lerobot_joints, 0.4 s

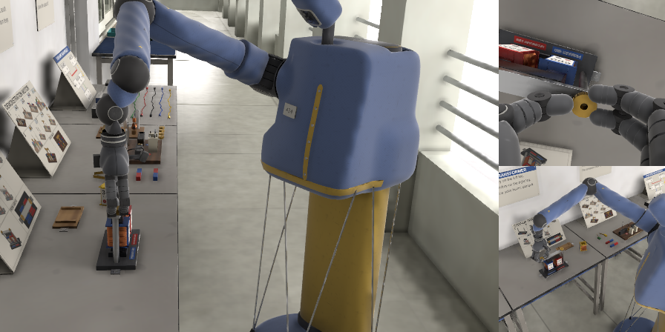R joints 116 10 -119 82 -70 29 95, 857 25 155, 0 0 -100, 42 91 0, 17, tips 0 -21 157, 15 16 158, -15 20 159. Torso joints 627. Base. Camera 1590 1279 780, -65 -69 -33, -74 68 4
{"j1.pos": 116.0, "j2.pos": 10.0, "j3.pos": -118.8, "j4.pos": 81.8, "j5.pos": -70.0, "j6.pos": 28.6, "j7.pos": 95.0, "grip.pos": 11, "thumb_x.pos": 0.0, "thumb_y.pos": -21.1, "thumb_z.pos": 157.5, "index_x.pos": 15.2, "index_y.pos": 16.2, "index_z.pos": 157.8, "middle_x.pos": -15.2, "middle_y.pos": 20.2, "middle_z.pos": 158.9, "t1.pos": 627.0, "forward.pos": 0.0, "left.pos": 0.0, "turn_left.pos": 0.0}

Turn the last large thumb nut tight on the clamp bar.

{"j1.pos": 113.9, "j2.pos": 10.4, "j3.pos": -115.4, "j4.pos": 80.3, "j5.pos": -73.8, "j6.pos": 26.6, "j7.pos": 119.0, "grip.pos": 1, "thumb_x.pos": 0.0, "thumb_y.pos": -8.0, "thumb_z.pos": 151.6, "index_x.pos": 15.2, "index_y.pos": 11.0, "index_z.pos": 155.8, "middle_x.pos": -15.2, "middle_y.pos": 7.8, "middle_z.pos": 154.2, "t1.pos": 626.6, "forward.pos": 0.0, "left.pos": 0.0, "turn_left.pos": 0.0}
